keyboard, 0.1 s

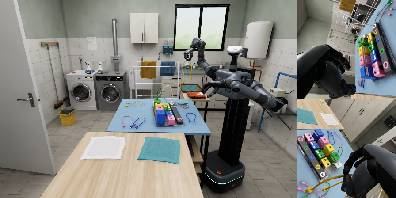R 413 240 1832, 0 100 0, -89 -1 -46, 0, tips 16 37 109, 24 50 109, 6 45 63, -14 43 56. L 443 415 1259, -65 76 -8, 40 26 -88, 37, tips 17 -20 124, 26 -73 125, 6 -73 125, -15 -73 121. Base. Camera 736, 0 34 94, 100 0 0

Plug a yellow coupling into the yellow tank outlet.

L> x1 B -2 0 -3.1
